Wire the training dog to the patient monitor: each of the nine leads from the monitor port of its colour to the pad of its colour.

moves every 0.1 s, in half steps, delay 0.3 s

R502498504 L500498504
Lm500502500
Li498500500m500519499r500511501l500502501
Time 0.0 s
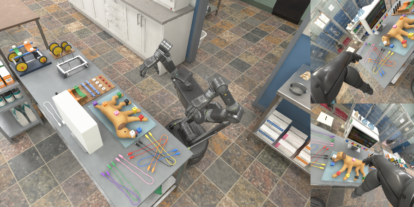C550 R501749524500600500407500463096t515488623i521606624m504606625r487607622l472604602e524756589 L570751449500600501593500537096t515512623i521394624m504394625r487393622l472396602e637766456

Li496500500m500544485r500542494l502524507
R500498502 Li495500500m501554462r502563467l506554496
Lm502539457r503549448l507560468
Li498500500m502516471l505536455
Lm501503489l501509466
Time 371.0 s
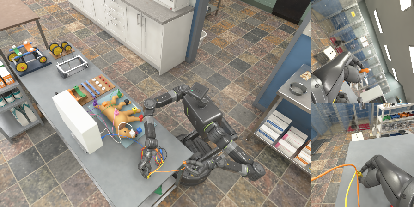C550 R502854387536574444410512458001t512535624i516557625m507545563r490543556l478541551e502812505 L555781377409470528529500596000t514462624i516440626m507455563r490457556l478458551e675829389

R500498504t500498500i500501500
Ri500502500
Rt500498500i500502500
Rt502494500i500507499m500498503r500500503l500499501
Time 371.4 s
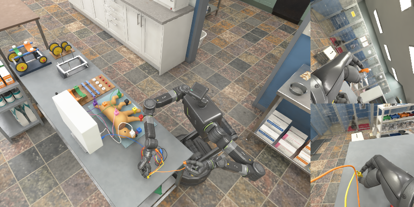C550 R501854387536574444410512458003t512534624i516559626m507545563r490543556l478541551e502812505 L555781377409470528529500596000t514462624i516440626m507455563r490457556l478458551e675829389

R498492504m500499503r500499504l501498505
R483464513t502496500i499505500m499499507r500498507l500499504
R468438528500498500500t502498500m499500506
R465438552504494502500m500500503r499500503l500500502
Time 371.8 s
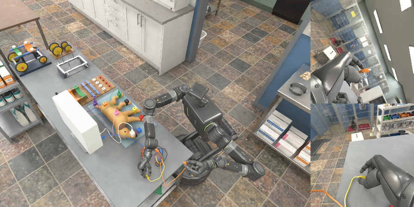C550 R501854388536574444410512458008t512531624i516562625m507544564r490543557l478541551e501812505 L555781377409470528529500596000t514462624i516440626m507455563r490457556l478458551e675829389

R475458574508486503500m500500502r500500502
R491478581512478505500m500500502r500500502
R503490578516472507500l500500502
R511496575519470509500m500500502r500500502
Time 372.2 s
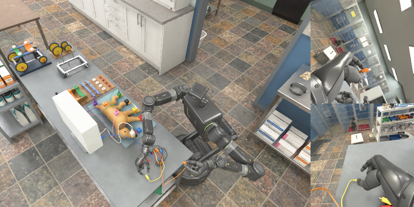C550 R496845393536575445411512457014t515527624i515568625m506543571r490541563l478540556e499807510 L555781377409470528529500596000t514462624i516440626m507455563r490457556l478458551e675829389

R515498575519470511500m500500502
R517500577519470511500l501500501
R519502577519470509500
R519502575519470509500l501499501
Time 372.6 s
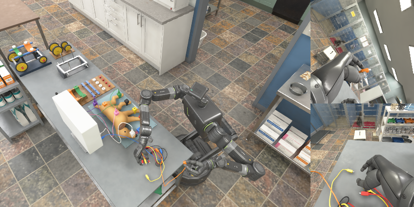C550 R496843409541582460419513443014t515526624i515568625m506543573r490541566l478540558e494804522 L555781377409470528529500596000t514462624i516440626m507455563r490457556l478458551e675829389

R517502571519470509500
R511502547512480505500
R505500520
hold
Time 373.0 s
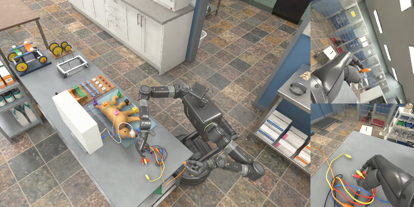C550 R499844424541589479431515430014t515526624i515567625m506543574r490541566l479539559e492802532 L555781377409470528529500596000t514462624i516440626m507455563r490457556l478458551e675829389

hold
hold
R502474502498504500500 L487480519500500498500e477498479
R502452504496508500500 L472462534498500496500
